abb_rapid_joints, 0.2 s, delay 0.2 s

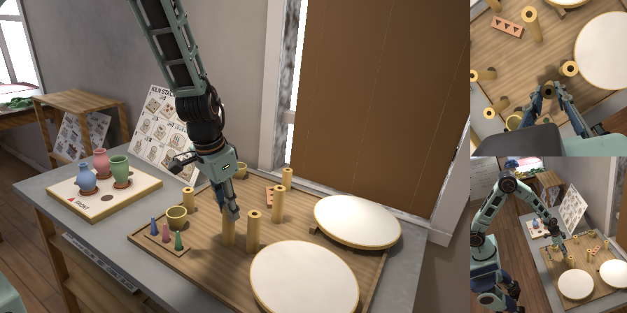R joints 6 38 3 116 -28 13 42, 526 -51 113, 24 -9 -97, -33 -94 1, 29. Torso joints 428. Base. Camera 55 -403 539, 73 52 -44, 59 -81 2
MoveAbsJ [5.6,38.1,2.6,116.5,-28.1,12.7,42.2], vmax, fine, tool0;
g_MoveTo 29.1;
Set_torso [427.7];
Set_base [0.0,0.0,0.0];

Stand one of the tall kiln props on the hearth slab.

MoveAbsJ [6.5,34.6,4.7,116.8,-26.8,16.1,41.3], vmax, fine, tool0;
g_MoveTo 20.2;
Set_base [-0.1,0.1,0.0];
